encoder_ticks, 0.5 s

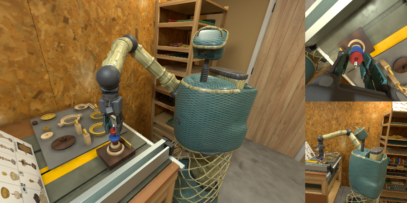R joints 134 12 67 99 -48 -76 9, 624 142 1036, -1 -1 -100, 89 -46 0, 35. Torso joints 474. Base. Camera 658 668 1401, -34 -84 -41, -93 36 4
3569,2181,2806,3169,1503,1186,2150,35,474,0,0,2048

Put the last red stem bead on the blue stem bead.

3556,2179,2796,3188,1481,1212,2165,47,475,0,0,2048
